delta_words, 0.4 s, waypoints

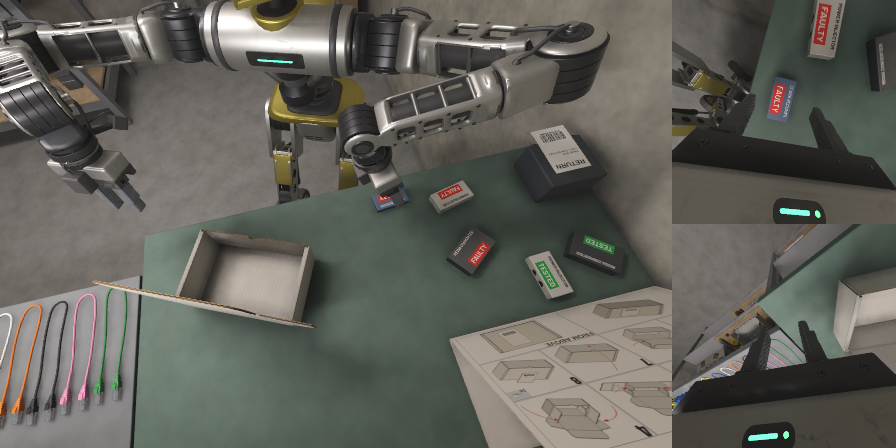R -456 492 277, -4 98 -21, 98 0 -18, 40. L 72 561 337, 31 94 10, 32 -1 -95, 76. Base. Camera 641, -7 91 40, 100 8 0

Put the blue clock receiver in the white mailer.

R left 2 up 1 away 1 tipaway 0 L right 4 down 42 away 3 cw 1 tipright 1
